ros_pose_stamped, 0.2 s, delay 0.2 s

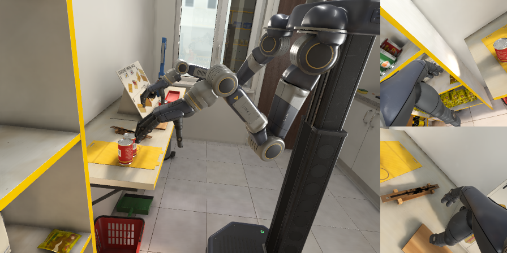R 614 -202 968, 9 4 -100, 95 29 10, 72, tips 15 3 125, 23 90 126, 6 90 125, -10 40 66, -21 39 60. L 476 317 1046, 17 3 -98, -97 -18 -18, 96, tips 15 12 123, 21 -106 124, 4 -106 125, -13 -107 122, -28 -104 102. Camera 370 904 1348, 4 -92 -39, -99 -8 9
right_pose: {position: {x: 0.6136, y: -0.2019, z: 0.9681}, orientation: {x: 0.594, y: 0.803, z: 0.043, w: 0.024}}
right_gripper: {position: 0.0721}
right_thumb: {thumb_x: 0.0153, thumb_y: 0.0029, thumb_z: 0.1249}
right_index: {index_x: 0.0234, index_y: 0.0901, index_z: 0.1257}
right_middle: {middle_x: 0.0064, middle_y: 0.0899, middle_z: 0.1255}
right_ring: {ring_x: -0.0097, ring_y: 0.0401, ring_z: 0.0657}
right_little: {little_x: -0.0214, little_y: 0.0390, little_z: 0.0596}
left_pose: {position: {x: 0.4756, y: 0.3167, z: 1.0460}, orientation: {x: -0.767, y: 0.636, z: -0.057, w: 0.068}}
left_gripper: {position: 0.0960}
left_thumb: {thumb_x: 0.0150, thumb_y: 0.0120, thumb_z: 0.1231}
left_index: {index_x: 0.0211, index_y: -0.1057, index_z: 0.1242}
left_middle: {middle_x: 0.0040, middle_y: -0.1062, middle_z: 0.1253}
left_ring: {ring_x: -0.0125, ring_y: -0.1069, ring_z: 0.1215}
left_little: {little_x: -0.0281, little_y: -0.1044, little_z: 0.1022}

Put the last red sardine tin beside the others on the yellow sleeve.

right_pose: {position: {x: 0.6053, y: -0.2984, z: 0.9733}, orientation: {x: 0.588, y: 0.808, z: 0.044, w: 0.023}}
right_gripper: {position: 0.0723}
right_thumb: {thumb_x: 0.0153, thumb_y: 0.0028, thumb_z: 0.1249}
right_index: {index_x: 0.0234, index_y: 0.0903, index_z: 0.1257}
right_middle: {middle_x: 0.0063, middle_y: 0.0901, middle_z: 0.1255}
right_ring: {ring_x: -0.0097, ring_y: 0.0404, ring_z: 0.0655}
right_little: {little_x: -0.0215, little_y: 0.0390, little_z: 0.0600}
left_pose: {position: {x: 0.4755, y: 0.3165, z: 1.0460}, orientation: {x: -0.767, y: 0.636, z: -0.057, w: 0.068}}
